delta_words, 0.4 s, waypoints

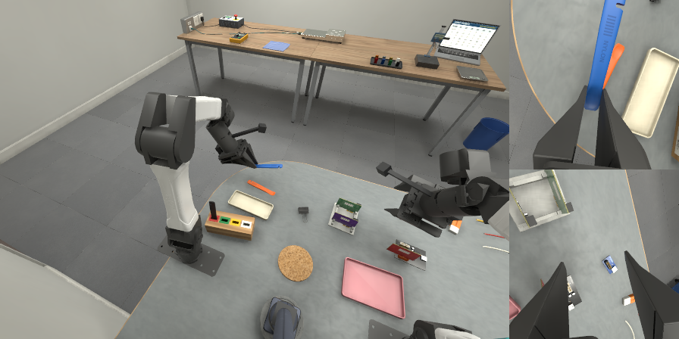R 374 488 326, 11 88 46, 49 -46 74, 65. L 0 549 513, 47 87 -16, -25 -5 -97, 17. Camera 643, 0 75 66, 100 0 0

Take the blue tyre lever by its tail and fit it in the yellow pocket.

R left 53 up 16 away 20 tipaway 7 ccw 13 tipright 7 close 4 L left 21 up 29 near 23 tipnear 6 ccw 11 tipright 10 close 5
